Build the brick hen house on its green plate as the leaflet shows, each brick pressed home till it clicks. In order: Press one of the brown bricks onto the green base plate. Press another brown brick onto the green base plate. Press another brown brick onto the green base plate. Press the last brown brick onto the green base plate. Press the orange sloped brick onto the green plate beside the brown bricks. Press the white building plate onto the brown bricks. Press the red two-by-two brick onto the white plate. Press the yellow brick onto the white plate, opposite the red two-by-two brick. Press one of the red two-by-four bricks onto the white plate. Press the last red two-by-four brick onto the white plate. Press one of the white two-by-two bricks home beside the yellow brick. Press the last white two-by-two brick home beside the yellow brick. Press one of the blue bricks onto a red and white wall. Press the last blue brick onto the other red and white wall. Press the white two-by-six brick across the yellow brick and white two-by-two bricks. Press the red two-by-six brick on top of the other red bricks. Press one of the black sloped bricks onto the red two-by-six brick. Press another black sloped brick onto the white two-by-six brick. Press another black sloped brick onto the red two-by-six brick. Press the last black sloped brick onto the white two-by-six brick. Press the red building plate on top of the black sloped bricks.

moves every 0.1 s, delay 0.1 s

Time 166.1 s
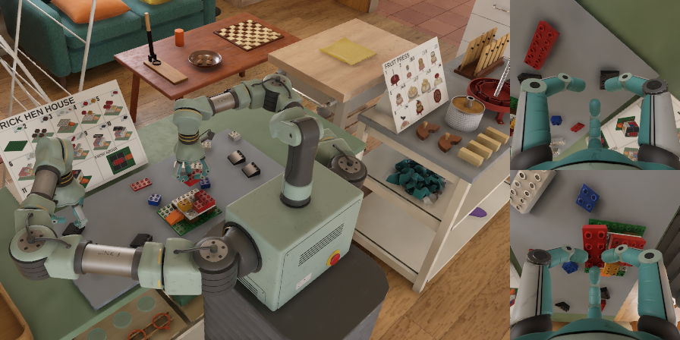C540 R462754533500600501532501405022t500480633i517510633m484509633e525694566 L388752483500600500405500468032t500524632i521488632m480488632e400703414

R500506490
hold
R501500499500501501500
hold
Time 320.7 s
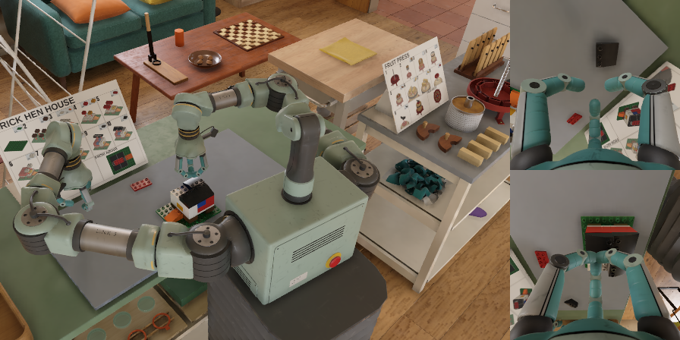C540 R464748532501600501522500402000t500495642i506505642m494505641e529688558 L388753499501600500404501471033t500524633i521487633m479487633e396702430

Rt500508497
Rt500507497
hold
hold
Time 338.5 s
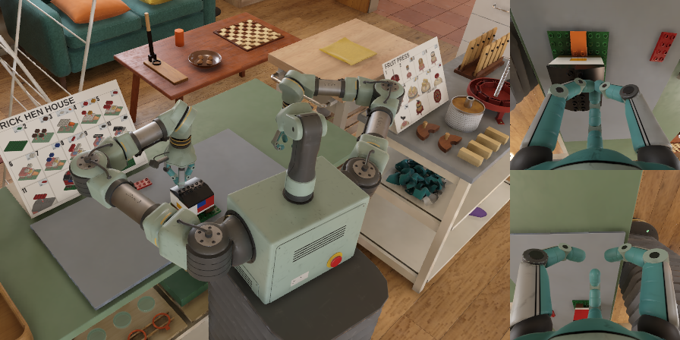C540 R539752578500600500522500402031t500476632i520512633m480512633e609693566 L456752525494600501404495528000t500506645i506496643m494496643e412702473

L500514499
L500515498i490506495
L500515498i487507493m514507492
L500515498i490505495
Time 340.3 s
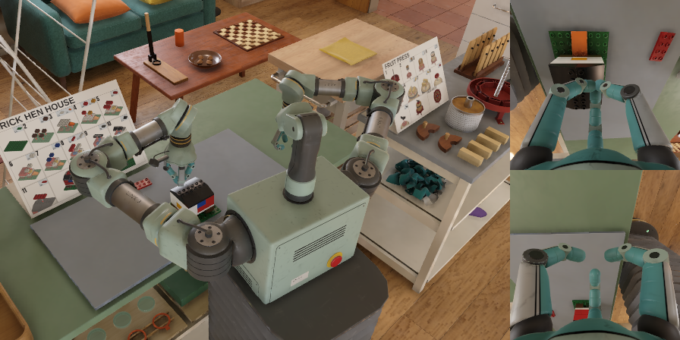C540 R539752578500600500522500402031t500476632i520512633m480512633e609693566 L456748525494600501404494528000t500507645i506497643m494497643e413699473

hold
L495495502500501499500t500498494i500499493m501500493
L489491507t500514489i517489493m483489493
L477492516500502499500t500517489m482489493
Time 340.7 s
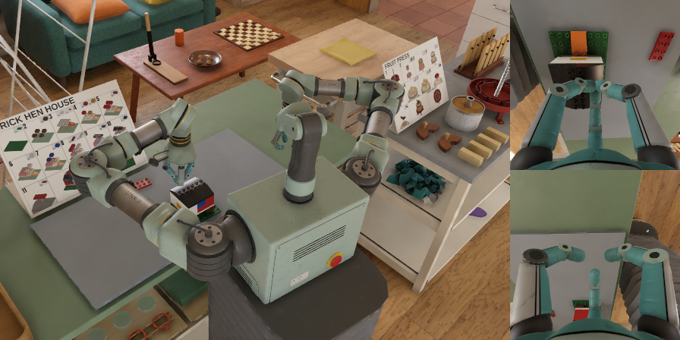C540 R539752578500600500522500402031t500476632i520512633m480512633e609693566 L455748525495600501404495529000t500508643i507497640m493497641e413699473

L467497523500503499500t500515492i513492494m487492494
L456505531500504498500t500507497i505497496m495497496
L450512536500504498500
L448521538500504498500
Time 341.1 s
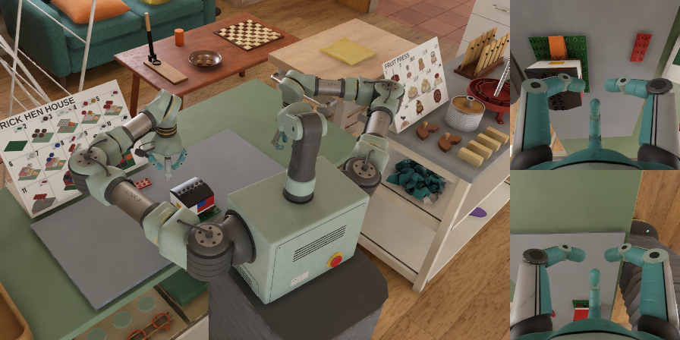C540 R539752578500600500522500402031t500476632i520512633m480512633e609693566 L444748534497600500405497532032t500524633i521488633m479488633e412697472

L450528536500503498500
L458534530501503499500
L468537523501502499500
L480536514501502500500
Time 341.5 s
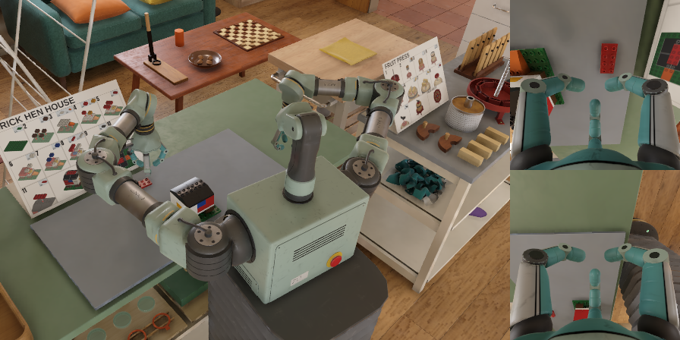C540 R539752578500600500522500402031t500476632i520512633m480512633e609693566 L427758546500600500407500536033t500524633i521488632m479488632e415700476

L489530507
L496520502
L499511500
L500504499
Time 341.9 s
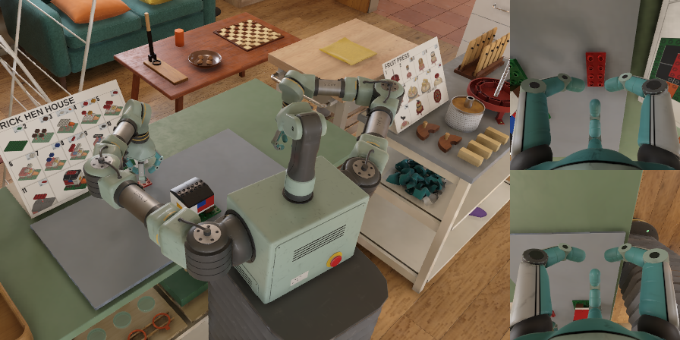C540 R539752578500600500522500402031t500476632i520512633m480512633e609693566 L423768550500600500407500537033t500524633i521488632m479488632e418707479

hold
hold
hold
L500507498
L500515498
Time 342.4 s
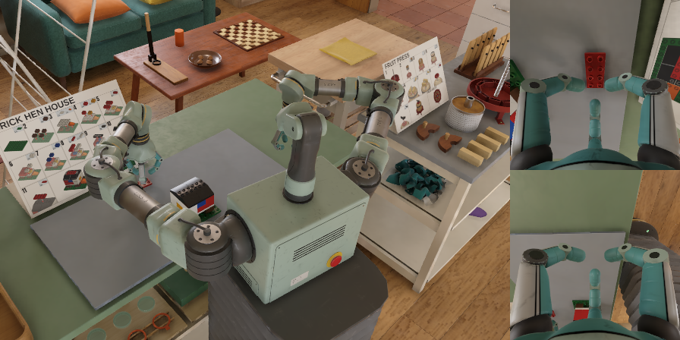C540 R539752578500600500522500402031t500476632i520512633m480512633e609693566 L423769550500600500407500537033t500524633i521488632m479488632e418708479

L500518498
L500514498
L499508499
L500505498
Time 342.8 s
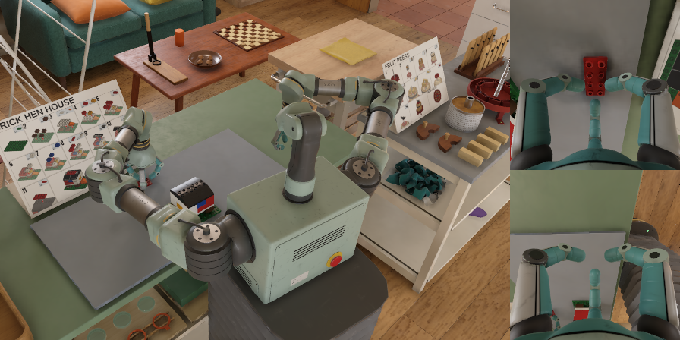C540 R539752578500600500522500402031t500476632i520512633m480512633e609693566 L423775550500600500407500537033t500524633i521488632m479488632e418712479

hold
hold
hold
Lt500495500i497502500m504502500
Lt500494500i496503500
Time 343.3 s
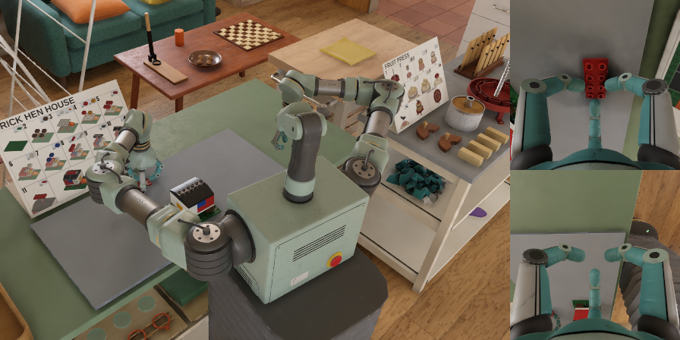C540 R539752578500600500522500402031t500476632i520512633m480512633e609693566 L423775550500600500407500537031t500523633i521488632m480488632e418712479

Lm504502500
Lt500496500i496502500m504503500
Lt500501499i499500499m501501499
Lt500497497i494503496m506504496
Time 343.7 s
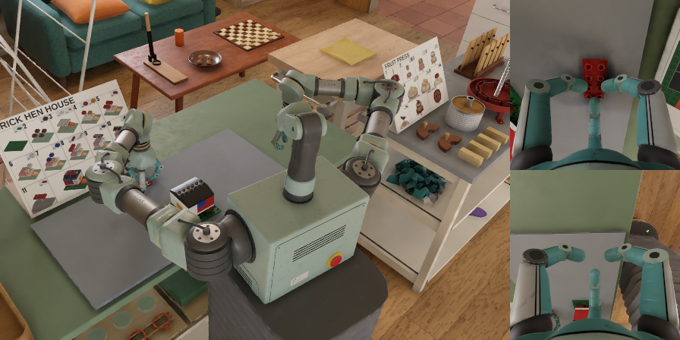C540 R539752578500600500522500402031t500476632i520512633m480512633e609693566 L423775550500600500407500537024t500519633i518490633m482490633e418712479

Lt500495496i491505494m510506493
Lt500495497i493504496m507504495
Lm508504495
Lt500494497i492505495m509505495
Li491506495m509505494
Lt500493496i490506494m510506493
hold
L500498498t500492495i489507493m511507492
L500495498
L500489498t500491495i488508492m513507491
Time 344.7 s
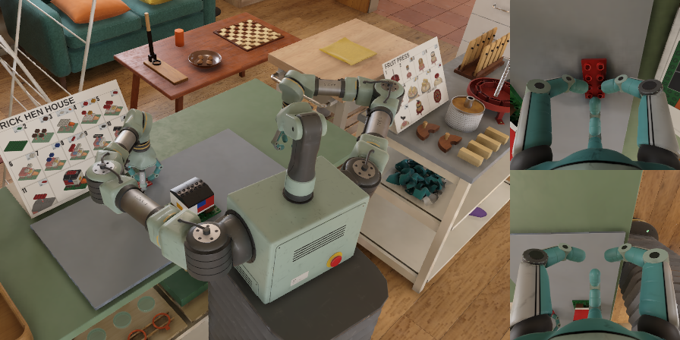C540 R539752578500600500522500402031t500476632i520512633m480512633e609693566 L423775550500600500407500537023t500519632i517490632m483490632e418712479

L500482498t500491494i487508491m514507490
L503471497
L507462495
L515454490e496478496
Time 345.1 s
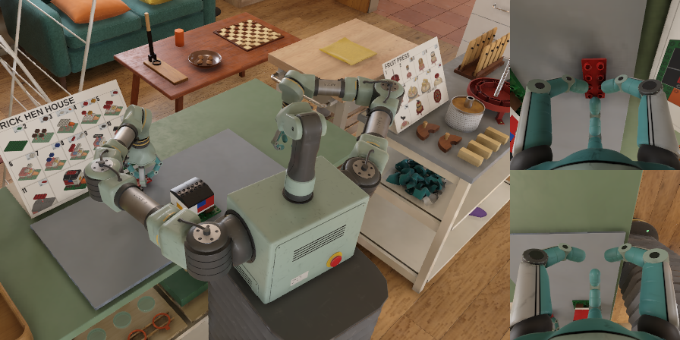C540 R539752578500600500522500402031t500476632i520512633m480512633e609693566 L423770549500600500407500537023t500519632i517490632m483490632e417709479

L525451484500499499500
L535455478500498499500
L542460475
L548470472499498500500
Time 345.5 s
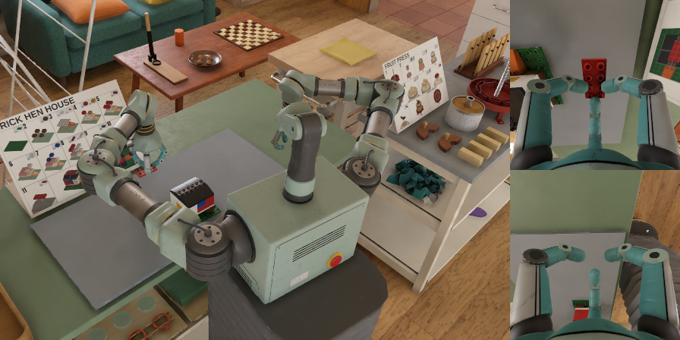C540 R539752578500600500522500402031t500476632i520512633m480512633e609693566 L430754545500600501407500536023t500519632i517490632m483490632e415701476

L551477470499498500500
L553484468499497500500
L553490468500497499500
L550497470500497499500
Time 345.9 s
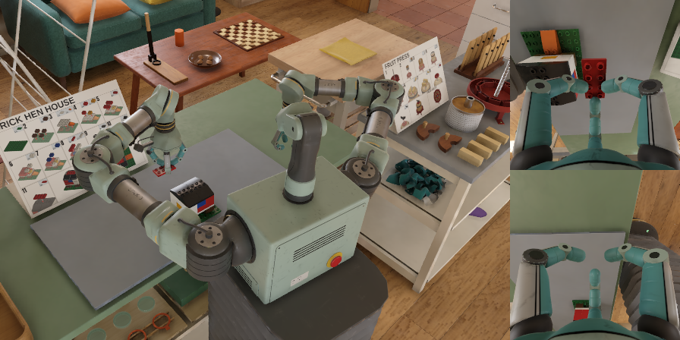C540 R539752578500600500522500402031t500476632i520512633m480512633e609693566 L448746536499600500406499534022t500519632i517490632m483490632e414696474

L544502473
L534507479
L525509485499499499500
L514509491
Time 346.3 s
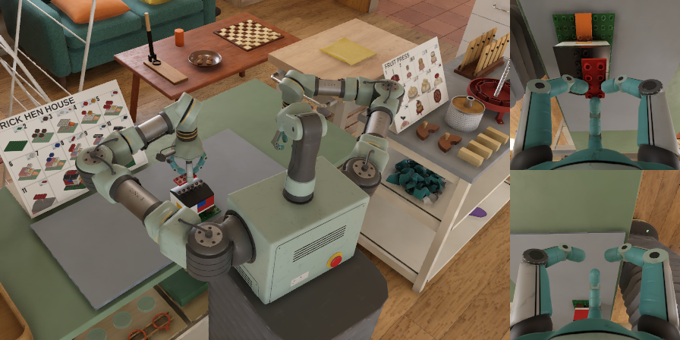C540 R539752578500600500522500402031t500476632i520512633m480512633e609693566 L465746526500600501405499531022t500519632i517490632m483490632e416700477

L506506495
L502502498500500500500
hold
hold
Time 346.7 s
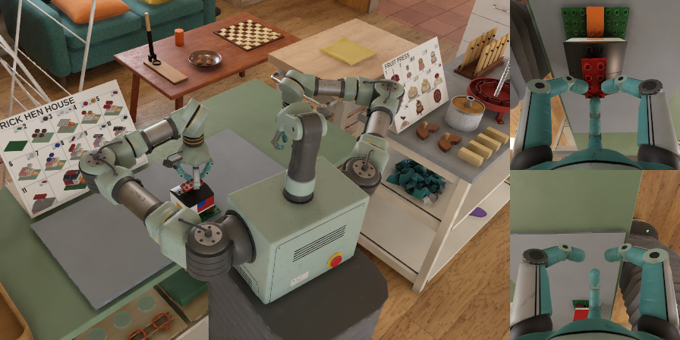C540 R539752578500600500522500402031t500476632i520512633m480512633e608693566 L467749525500600500405500530023t500519632i517490632m483490632e417701478

hold
L500502499500501501500i487509490
L500506500500502502500
L500507500
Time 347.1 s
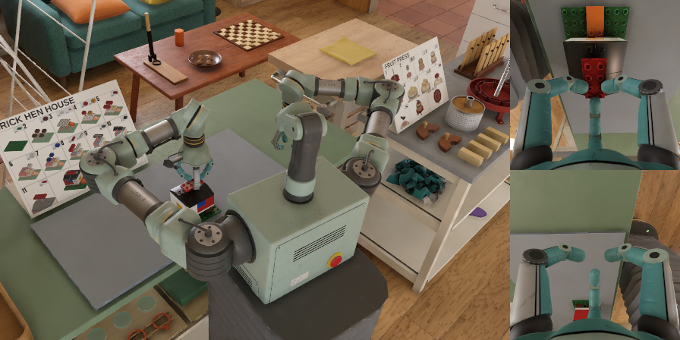C540 R539752578500600500522500402031t500476632i520512633m480512633e609693566 L468750525499600500405499531023t500519632i517490632m483491632e417701478

L500505499500501502500
L499502499
L499501498
L499500498500500500500
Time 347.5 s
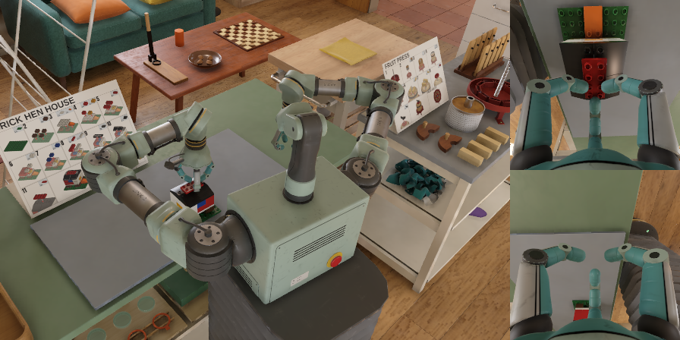C540 R539752578500600500522500402031t500476632i520512633m480512633e609693566 L468751525497600500405498532023t500519632i517491632m483491632e417702479

L500499498
hold
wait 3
L499499499500499500500
hold
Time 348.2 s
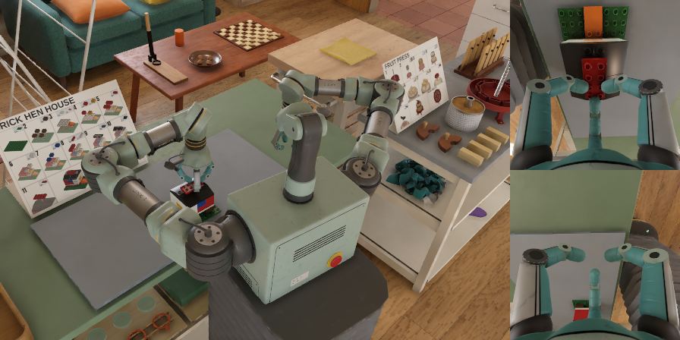C540 R539752578500600500522500402031t500476632i520512633m480512633e609693566 L468751525497600499405498532023t500519632i517491632m483491632e417702479

hold
L500500498
L500501498
hold
L500501499
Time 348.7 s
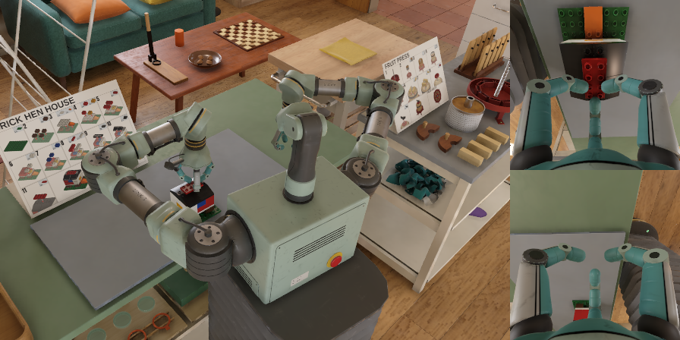C540 R539752578500600500522500402031t500476632i520512633m480512633e609693566 L467752525497600499405498531023t500519632i517491632m483491632e417702479

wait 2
L500499499t500495498i493505496m507504496
Lt500499500i499500500m501500500
L500498499t500502500i501499500m499499500
L500497499i502499500m498499500
L500495498t500502500
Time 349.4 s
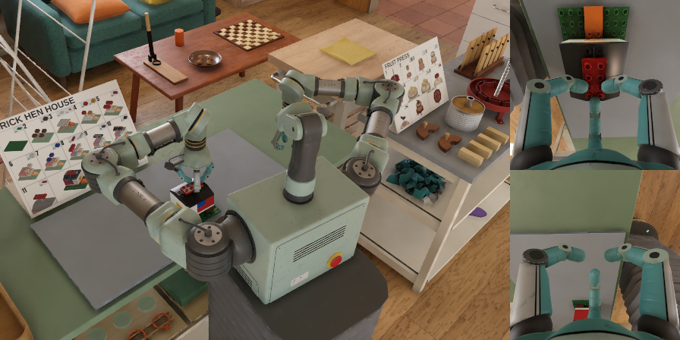C540 R539752578500600500522500402031t500476632i520512633m480512633e609693566 L467752525497600499405498531024t500520632i517490632m483490632e418702479

L499493497
L496494493t500501500
L492496491
L492498491
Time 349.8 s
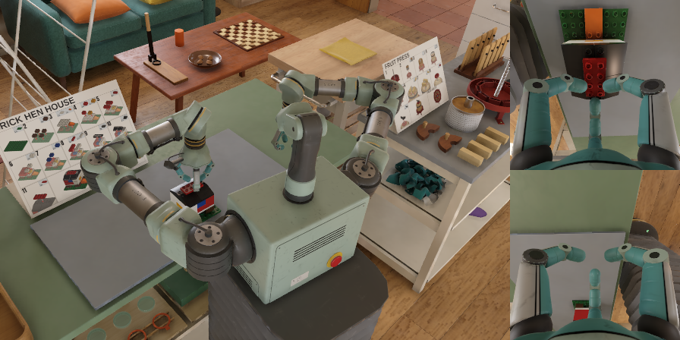C540 R539752578500600500522500402031t500476632i520512633m480512633e609693566 L466750524497600499405498531027t500522632i519490632m482490632e416701478

hold
hold
hold
hold
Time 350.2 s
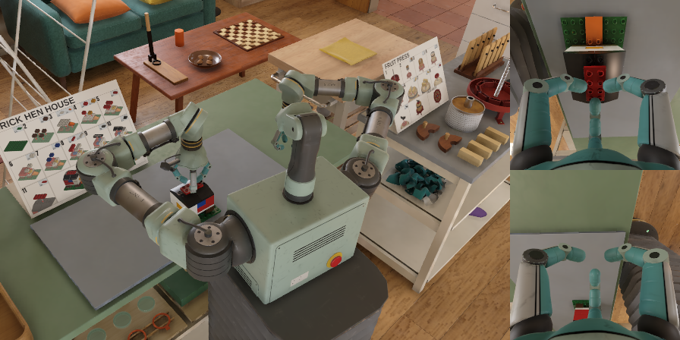C540 R539752578500600500522500402031t500476632i520512633m480512633e609693566 L465750523497600499405498531027t500522632i519490632m482490632e415701476

hold
Lt500495500i496502500m504502500
hold
Lt500495500i496502500m504502500
Lt500496500i496502500m504502500
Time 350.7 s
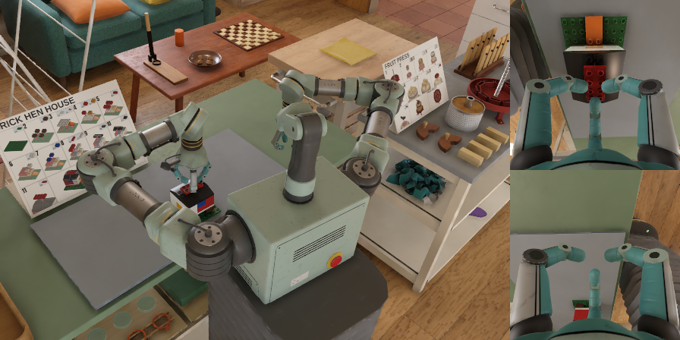C540 R539752578500600500522500402031t500476632i520512633m480512633e609693566 L465750523497600499405498531021t500518632i516491632m484491632e416701477

Lt500497500i496502500m504502500
Lt500496500i496502500m504502500
Lt500496500i496502500m504503500
Lt500496500i496502500m504503500
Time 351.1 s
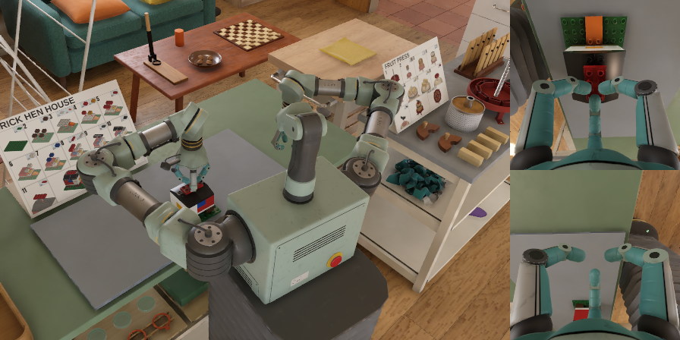C540 R539752578500600500522500402031t500476632i520512633m480512633e609693566 L465750523497600499405498531012t500514633i512493632m488493633e415701476

Lt500496500i496502500m504503500
Lt500495500i496502500m504502500
Lt500495500i496503500m505502500
Lt500495500i496503500m504502500
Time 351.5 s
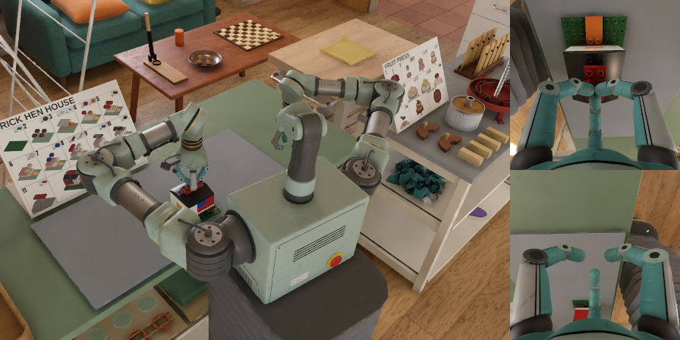C540 R539752578500600500522500402031t500476632i520512633m480512633e609693566 L465750523497600499405498531002t500509633i508495633m492496633e415701476

Lt500498499i497502498m503502498
Lt500496497i496503497m505503496
Lt500496497i495503496
hold
L500501498
L500505498
L500509498
L500512499
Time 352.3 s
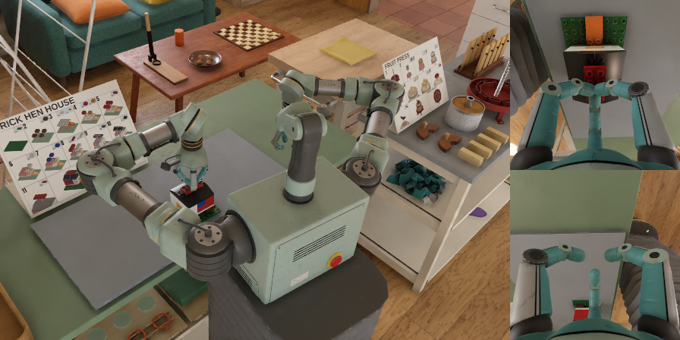C540 R539752578500600500522500402031t500476632i520512633m480512633e609693566 L465751523497600499405498531000t500507634i507496634m493496634e415701476

L500515499t500493496i491505494m509506494e500516500
L499517499t500487490i483511485m517511484
L499517498t500482485i476514476m524514475
L499517498t500481485i476514476m524514475
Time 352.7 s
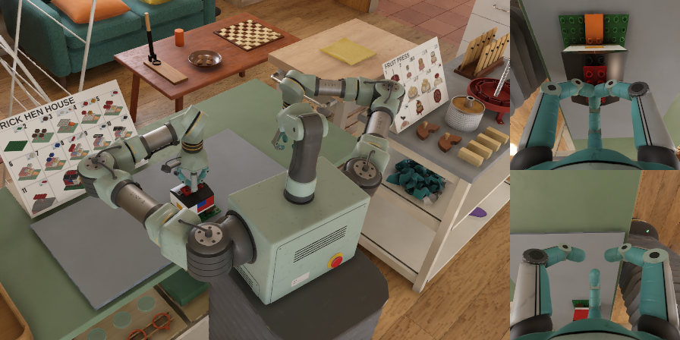C540 R539752578500600500522500402031t500476632i520512633m480512633e608693566 L466753523498600500405498531000t500505631i506496631m495496631e415704476

L499517498t500482486m524514476
hold
L499515497
L499511497
L499507497
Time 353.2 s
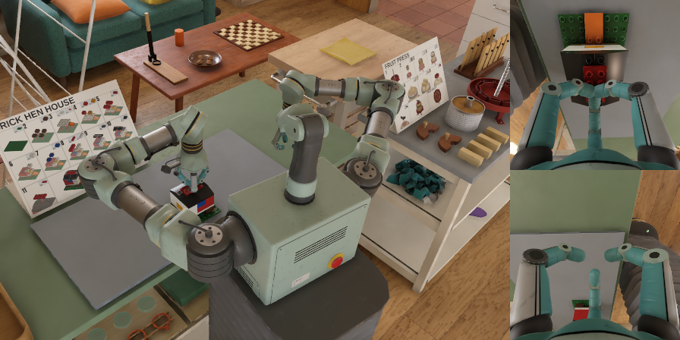C540 R539752578500600500522500402031t500476632i520512633m480512633e608693566 L466753523498600501405498531000t500505631i506496631m495496631e415704476

L499503497t500483488i478513479m522514479
L499499497t500488491i482510485m518511484
L499494497t500492494i487508490m514508490
L499490497t500496497i492504494m508505494
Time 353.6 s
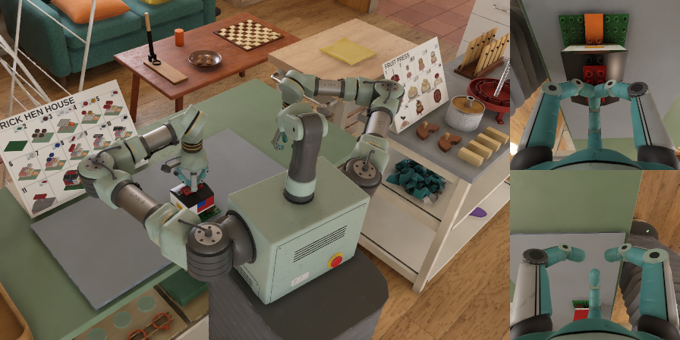C540 R539752578500600500522500402031t500476632i520512633m480512633e608693566 L465752523498600499405498531000t500505631i506496632m495496632e415704476

L500487498t500500499i497501498m503501498
L501488498t500500499i498501498m502500498
Lt500500499i498501498
Lm503501498
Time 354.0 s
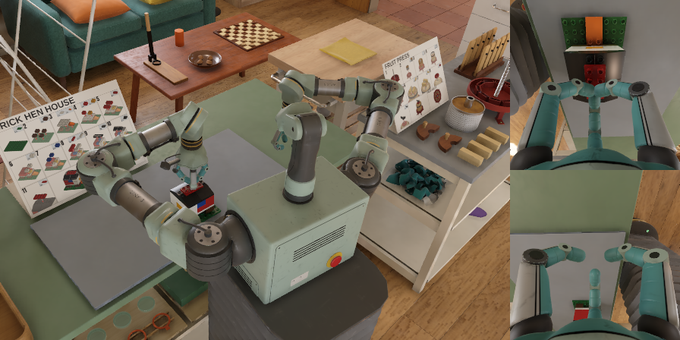C540 R539752578500600500522500402031t500476632i520512633m480512633e609693566 L465749523497600499405498531000t500507632i506496632m494496633e416701477

hold
L499499499
hold
L499495498t500503503i502499502m499499502
L498488497t500522512i520488512m481488512
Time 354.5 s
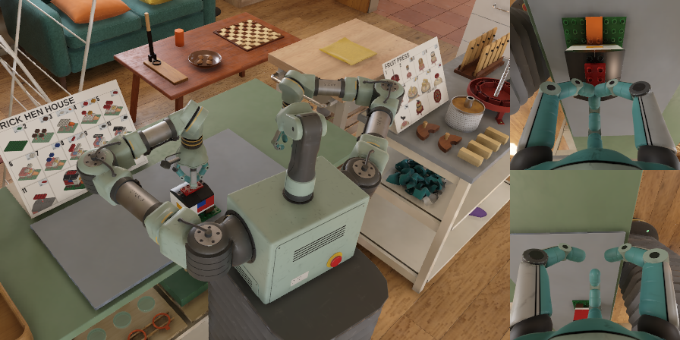C540 R539752578500600500522500402031t500476632i520512633m480512633e609693566 L465749523497600499405498531000t500507632i507496632m494495633e416701477

L493478494t500545516i540476515m462477514
L484470490t500548511i545474511m455474510
L472467482t500536502i534481503m465480503
L460468475500500499500t500518499m481490500
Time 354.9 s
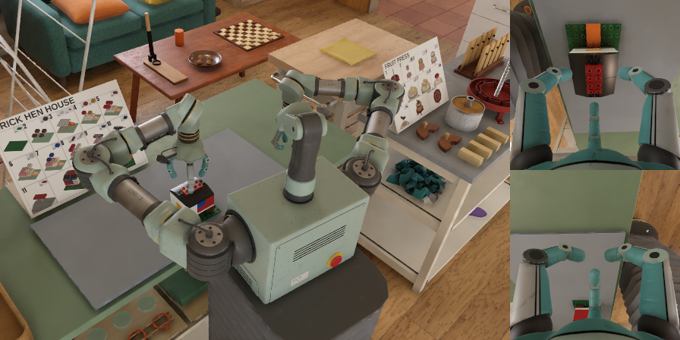C540 R539752578500600500522500402031t500476632i520512633m480512633e609693566 L461740520497600499405498531099t500558647i550470648m451470647e413694472

L451473468t500507499i506497499
L445479465500500499500
L443484464t500501500
L443489464
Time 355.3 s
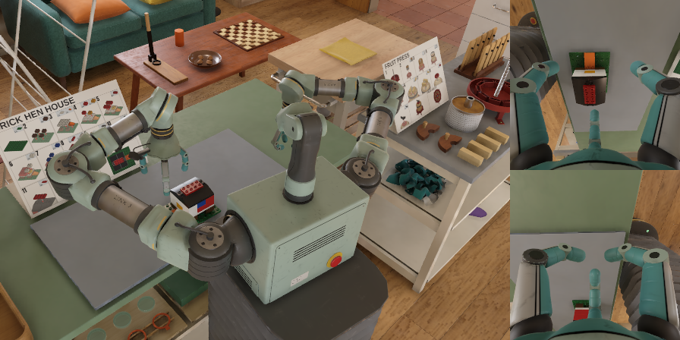C540 R539752578500600500522500402031t500476632i520512633m480512633e609693566 L445733511499600500405499531114t500564646i556467647m444467647e406690459

L443493464500500499500m500501499
L442496463
L444500465
L449503468
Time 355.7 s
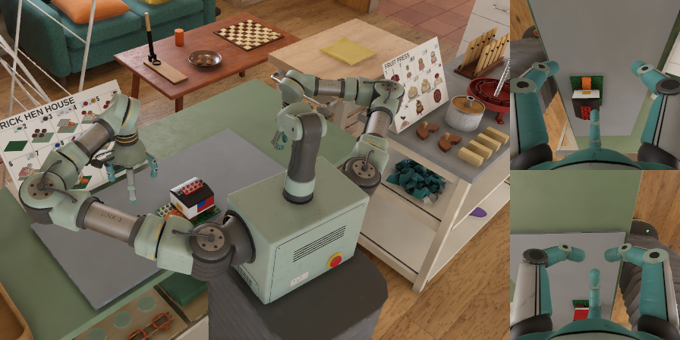C540 R539752578500600500522500402031t500476632i520512633m480512633e609693566 L423731497500600500405500531114t500565647i556467647m444468646e398688433

L459507474500500500500
L469509480
L481509487
L490507493
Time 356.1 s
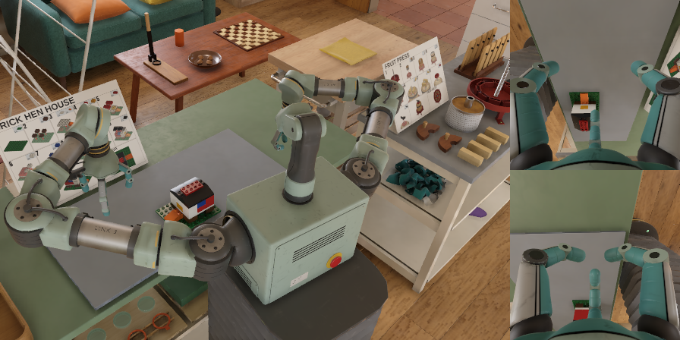C540 R539752578500600500522500402031t500476632i520512633m480512633e609693566 L410734489500600500405500531114t500565647i556467647m444468646e396690422

L496504497
hold
hold
hold
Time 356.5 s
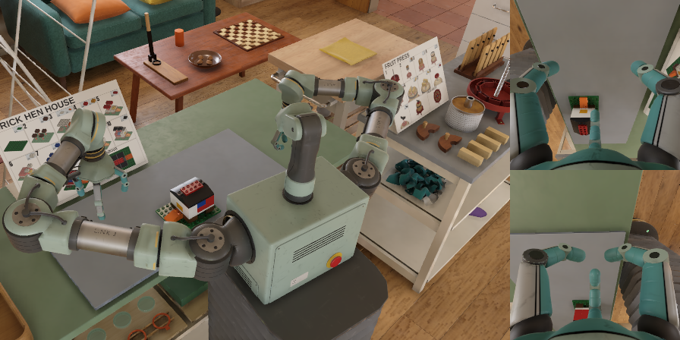C540 R539752578500600500522500402031t500476632i520512633m480512633e609693566 L409735488500600500405500531114t500565647i556467647m444468646e396690421

hold
hold
L502499499
L502499500
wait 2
L501498499
hold
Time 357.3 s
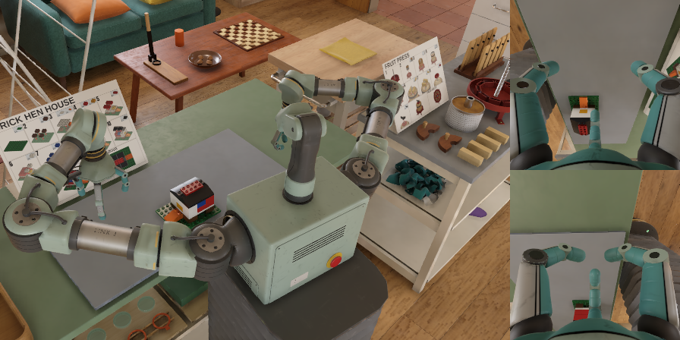C540 R539752578500600500522500402031t500476632i520512633m480512633e609693566 L409735489500600500405500531114t500565647i556467647m444468646e396690421

hold
L501499499
hold
hold
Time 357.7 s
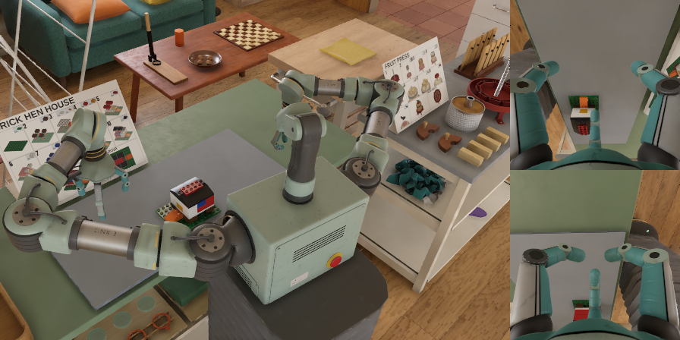C540 R539752578500600500522500402031t500476632i520512633m480512633e609693566 L410735489500600500405500531114t500565647i556467647m444468646e396690421

hold
hold
hold
hold
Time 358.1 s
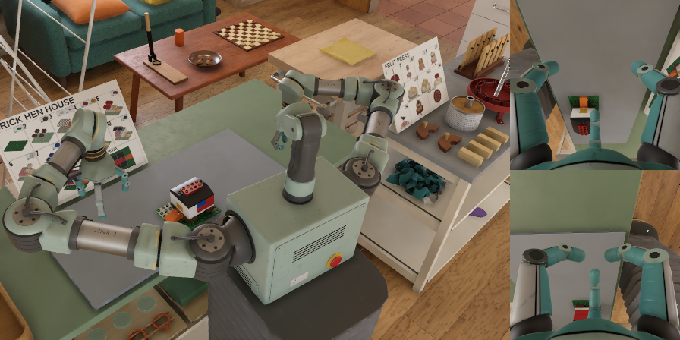C540 R539752578500600500522500402031t500476632i520512633m480512633e609693566 L410735489500600500405500531114t500565647i556467647m444468646e396690421

done
